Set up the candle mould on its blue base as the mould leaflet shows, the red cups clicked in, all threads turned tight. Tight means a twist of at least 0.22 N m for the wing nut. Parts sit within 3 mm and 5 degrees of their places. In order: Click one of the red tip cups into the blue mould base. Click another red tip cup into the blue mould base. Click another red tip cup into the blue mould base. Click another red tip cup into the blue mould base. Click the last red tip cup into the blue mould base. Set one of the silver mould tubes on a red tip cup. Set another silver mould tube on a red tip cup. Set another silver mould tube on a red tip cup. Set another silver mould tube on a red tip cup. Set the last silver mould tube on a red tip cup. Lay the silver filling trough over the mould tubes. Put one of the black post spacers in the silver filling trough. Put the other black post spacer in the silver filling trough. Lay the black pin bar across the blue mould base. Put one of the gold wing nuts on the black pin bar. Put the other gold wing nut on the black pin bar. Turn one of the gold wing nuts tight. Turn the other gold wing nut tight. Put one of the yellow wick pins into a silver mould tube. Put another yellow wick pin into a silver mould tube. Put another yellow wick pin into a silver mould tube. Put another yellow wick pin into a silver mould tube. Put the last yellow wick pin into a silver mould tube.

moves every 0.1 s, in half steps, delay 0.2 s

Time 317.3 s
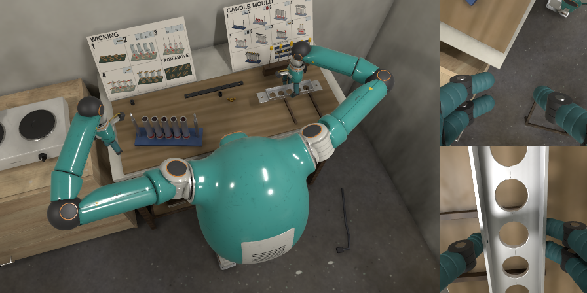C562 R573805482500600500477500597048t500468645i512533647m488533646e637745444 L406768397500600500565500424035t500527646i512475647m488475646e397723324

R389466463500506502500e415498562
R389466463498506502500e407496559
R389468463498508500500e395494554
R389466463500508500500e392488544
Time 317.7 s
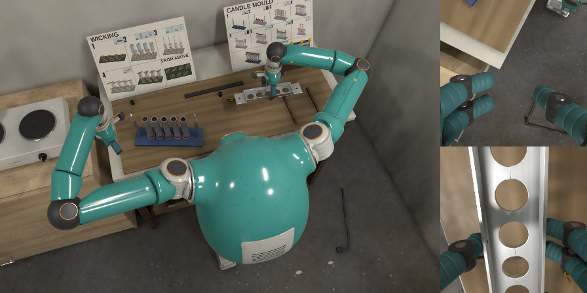C562 R548797474500600500482500598048t500468645i512533647m488533646e621746458 L406768397500600500565500424035t500527646i512475647m488475646e397723324

R389464463500506502500e389482534
R389466463500506502500
R389466463500506500500
R389464463500506500500
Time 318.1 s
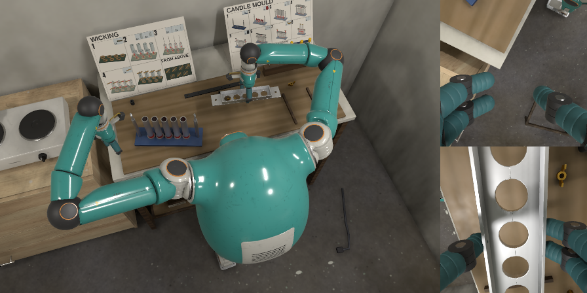C562 R524789466500600500487500599048t500468645i512533647m488533646e597744468 L406768397500600500565500424035t500527646i512475647m488475646e397723324

R389464463500506502500
R391466463500506502500
R391466463500506502500
R389466463500506502500
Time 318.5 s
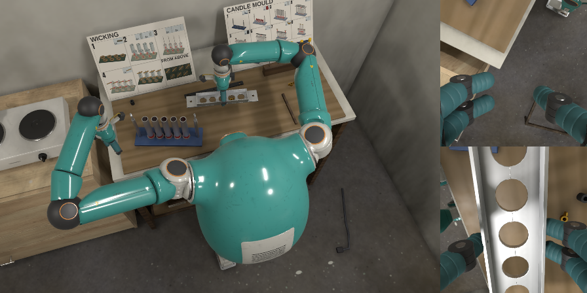C562 R499782458500600500492500600048t500468645i512533647m488533646e571739470 L406768397500600500565500424035t500527646i512475647m488475646e397723324

R389464463500506502500
R389466463500506502500
R389470463500506502500
R392490464502506502500
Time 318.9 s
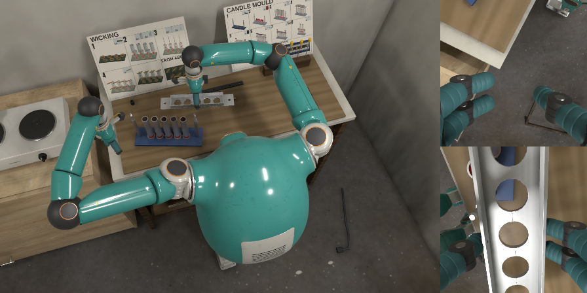C562 R475775450500600500497500600048t500468645i512533647m488533646e547733463 L406768397500600500565500424035t500527646i512475647m488475646e397723324

R400510468502506502500
R425522478
R453520486500502502500
R478512496
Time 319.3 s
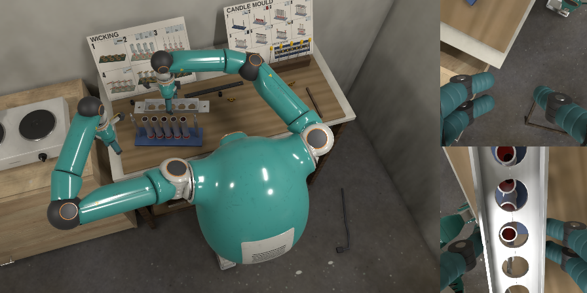C562 R452773442500600500501500600048t500468645i512533647m488533646e525729448 L406768397500600500565500424035t500527646i512475647m488475646e397723324

R492504499
hold
hold
hold
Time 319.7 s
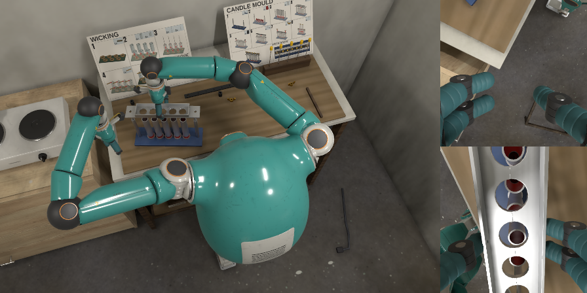C562 R445776440500600499502501600048t500468645i512533647m488533646e519731443 L406768397500600500565500424035t500527646i512475647m488475646e397723324

R498504504502502500500
R494508506504502498500
R494510504
R496510502502500500500
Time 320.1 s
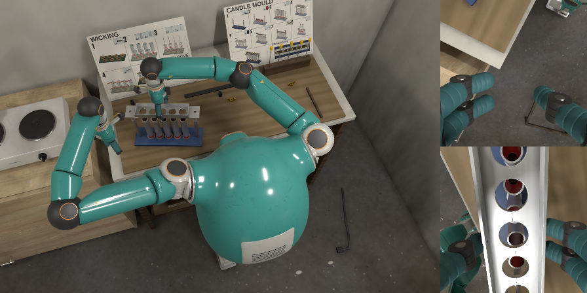C562 R445777441500600501503499600048t500468645i512533647m488533646e519731443 L406768397500600500565500424035t500527646i512475647m488475646e397723324

R500512502
R502510500
R500510500
R500512500
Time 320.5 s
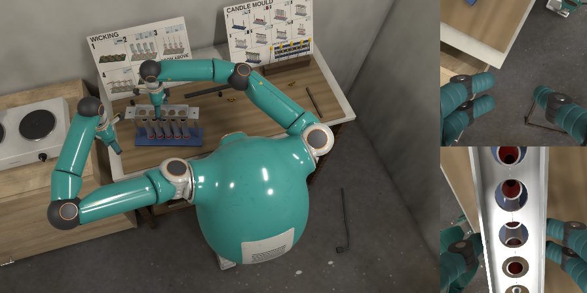C562 R444779441500600502503498600048t500468645i512533647m488533646e518732442 L406768397500600500565500424035t500527646i512475647m488475646e397723324

R500508500
hold
R500498500
hold
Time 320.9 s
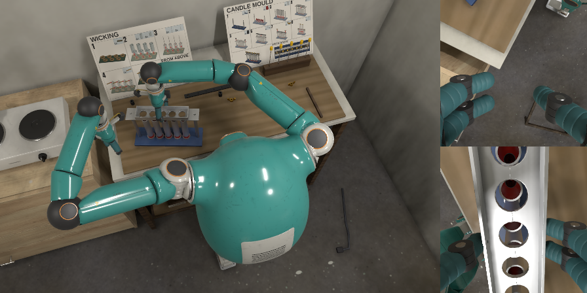C562 R444782441500600502503498600048t500468645i512532647m488532646e518734443 L406768397500600500565500424035t500527646i512475647m488475646e397723324

R500500500
R498512500
R498524498
R500526498
R500524500
R500516500
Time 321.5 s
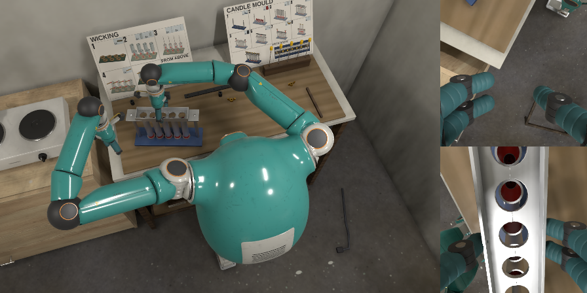C562 R444784441500600502503498600048t500468645i512533647m488533646e518735443 L406768397500600500565500424035t500527646i512475647m488475646e397723324

R500510500
R500508500
R500508500
R500508500
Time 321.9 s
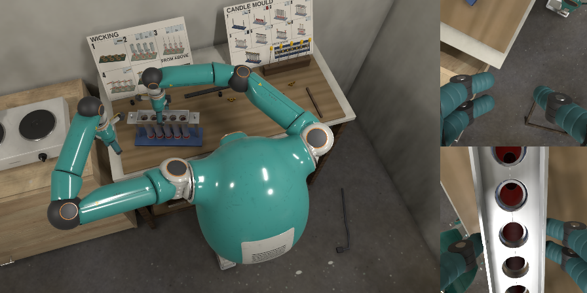C562 R444788441500600502503498600048t500468645i512533647m488533646e518737444 L406768397500600500565500424035t500527646i512475647m488475646e397723324

R500510500
hold
R500506500
hold
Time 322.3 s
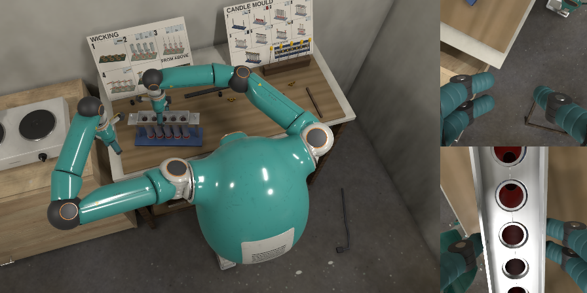C562 R444790441500600502503498600048t500468645i512533647m488532646e518738444 L406768397500600500565500424035t500527646i512475647m488475646e397723324

hold
R500500500
R500492500
R500486500
R500482500
hold
R500494500
